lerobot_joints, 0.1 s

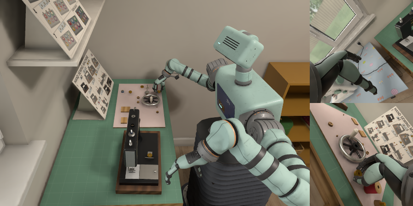R joints -13 36 48 103 98 -95 -12, 297 -566 35, -1 0 -100, 98 19 -1, 17, tips 13 24 104, 21 53 105, 5 54 105. L joints 14 93 31 125 122 -106 74, 413 362 343, 0 0 -100, -100 0 0, 81, tips 13 10 103, 18 -89 104, 3 -90 105. Torso joints 188. Base. Camera 604 809 966, -16 -79 -59, -98 18 3
{"right_j1.pos": -13.2, "right_j2.pos": 36.5, "right_j3.pos": 47.6, "right_j4.pos": 103.4, "right_j5.pos": 97.8, "right_j6.pos": -95.4, "right_j7.pos": -11.6, "right_grip.pos": 21, "right_thumb_x.pos": 13.1, "right_thumb_y.pos": 24.0, "right_thumb_z.pos": 104.1, "right_index_x.pos": 20.6, "right_index_y.pos": 53.0, "right_index_z.pos": 104.8, "right_middle_x.pos": 5.0, "right_middle_y.pos": 53.7, "right_middle_z.pos": 105.1, "left_j1.pos": 14.4, "left_j2.pos": 93.5, "left_j3.pos": 31.1, "left_j4.pos": 125.1, "left_j5.pos": 121.9, "left_j6.pos": -106.0, "left_j7.pos": 74.0, "left_grip.pos": 100, "left_thumb_x.pos": 12.7, "left_thumb_y.pos": 10.3, "left_thumb_z.pos": 103.3, "left_index_x.pos": 17.8, "left_index_y.pos": -89.0, "left_index_z.pos": 104.3, "left_middle_x.pos": 3.4, "left_middle_y.pos": -89.5, "left_middle_z.pos": 105.2, "t1.pos": 188.3, "forward.pos": 0.0, "left.pos": 0.0, "turn_left.pos": 0.0}

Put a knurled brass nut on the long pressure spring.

{"right_j1.pos": -15.0, "right_j2.pos": 38.7, "right_j3.pos": 46.2, "right_j4.pos": 109.3, "right_j5.pos": 101.7, "right_j6.pos": -96.7, "right_j7.pos": -7.9, "right_grip.pos": 3, "right_thumb_x.pos": 13.7, "right_thumb_y.pos": 31.7, "right_thumb_z.pos": 102.1, "right_index_x.pos": 19.9, "right_index_y.pos": 49.4, "right_index_z.pos": 103.7, "right_middle_x.pos": 5.0, "right_middle_y.pos": 49.2, "right_middle_z.pos": 103.6, "left_j1.pos": 14.4, "left_j2.pos": 93.4, "left_j3.pos": 31.1, "left_j4.pos": 125.1, "left_j5.pos": 121.9, "left_j6.pos": -106.0, "left_j7.pos": 74.0, "left_grip.pos": 100, "left_thumb_x.pos": 12.7, "left_thumb_y.pos": 10.3, "left_thumb_z.pos": 103.3, "left_index_x.pos": 17.8, "left_index_y.pos": -89.0, "left_index_z.pos": 104.3, "left_middle_x.pos": 3.4, "left_middle_y.pos": -89.5, "left_middle_z.pos": 105.2, "t1.pos": 188.4, "forward.pos": -0.1, "left.pos": 0.0, "turn_left.pos": 0.0}
